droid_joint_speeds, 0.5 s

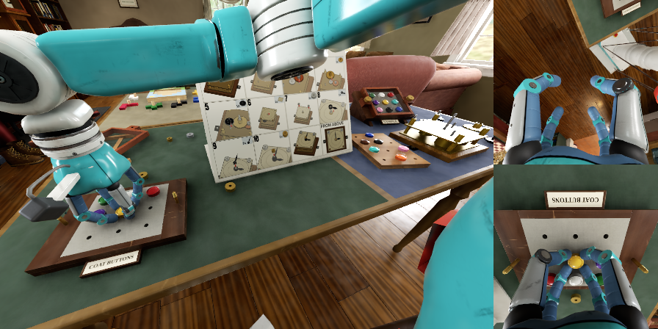R joints 69 13 -72 78 68 -86 53, 428 13 31, 0 0 -100, 92 39 0, 22, tips 0 -18 123, 17 0 123, 0 18 123, -18 0 123. L joints 83 85 -55 116 -69 103 -36, 375 333 335, 0 0 -100, 0 -100 0, 61, tips 0 37 123, 37 0 123, 0 -37 123, -37 0 123. Torso joints 444. Base. Head -37 37. Camera 146 -52 270, 64 -48 -60, -60 -80 0

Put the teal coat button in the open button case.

[0.08, 0.14, 0.07, 0.23, 0.11, -0.12, 0.14, 0.73, 0.000, -0.010, 0.000, 0.013, 0.000, 0.000, 0.000, 0.009, 0.000, -0.009, 0.000, 0.000, 0.01, 0.00, 0.00, 0.00, 0.00, 0.00, 0.01, 0.51, 0.000, 0.000, 0.000, 0.000, 0.000, 0.000, 0.000, 0.000, 0.000, 0.000, 0.000, 0.000, -0.001, 0.000, 0.000, 0.000, 0.00, 0.00]
